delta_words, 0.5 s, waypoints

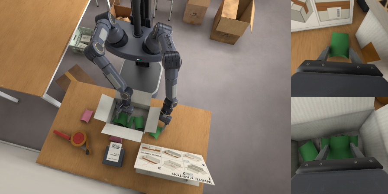R -168 1180 272, -20 82 -54, -94 0 34, 70. L 77 1208 210, -38 65 -66, -87 0 49, 63. Base. Camera 1226, -1 94 35, 100 1 0

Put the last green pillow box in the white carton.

R right 5 up 42 away 3 tipaway 0 open 1 L right 20 up 20 away 35 tipaway 0 close 3 B500500500
